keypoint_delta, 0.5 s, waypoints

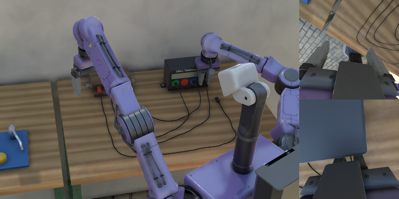R 262 1178 1757, -4 98 17, 97 0 23, 22. L -169 943 1360, 0 100 0, 80 0 61, 94. Base. Camera 1227, 2 59 81, 100 -3 0

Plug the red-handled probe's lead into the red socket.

R517480473504500501496501499 L500500500500500500499500500 B500500500
